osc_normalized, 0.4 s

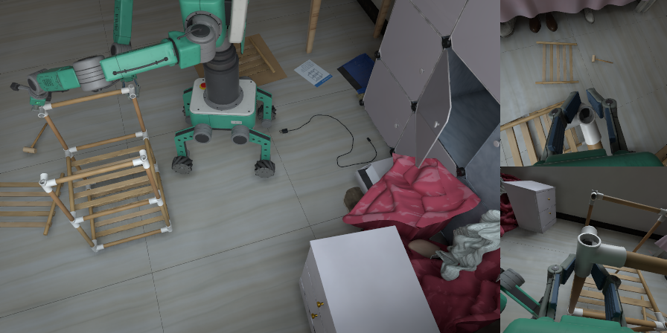R 366 196 109, -35 87 -34, 93 37 -1, 23. L 735 320 153, 52 -14 -84, 18 -94 27, 13. Base. Camera -205 1423 1449, 3 -55 -83, -100 -6 0

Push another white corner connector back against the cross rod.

[-0.105, -0.036, 0.001, 0.003, -0.012, 0.004, 0.11, 0.131, 0.046, 0.003, -0.003, -0.005, 0.006, 0.20, 0.000, 0.000, 0.000]
